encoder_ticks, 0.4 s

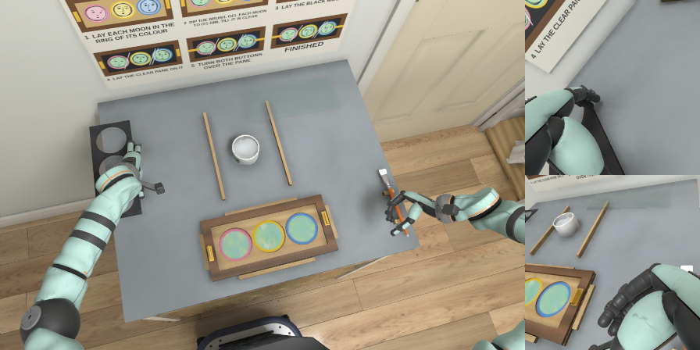R joints 83 99 -125 102 -7 41 136, 369 -366 111, -25 80 -54, 92 3 -39, 20, tips 12 0 105, 17 33 95, 5 33 92. L joints 57 32 -51 60 52 -57 54, 654 185 7, 2 0 -100, -100 7 -2, 81, tips 13 31 89, 18 -110 90, 3 -110 91. Torso joints 268. Base. Camera 227 26 980, 33 -14 -93, -24 -97 6
2996,3172,627,3213,1970,2510,3590,20,12,0,105,17,33,95,5,33,92,2694,2411,1465,2727,2639,1398,2659,81,13,31,89,18,-110,90,3,-110,91,268,0,0,2048

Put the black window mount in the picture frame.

2996,3172,627,3213,1970,2510,3590,21,12,0,105,17,33,95,5,33,92,2707,2431,1481,2777,2665,1337,2682,81,13,31,89,18,-110,90,3,-110,91,268,0,0,2048
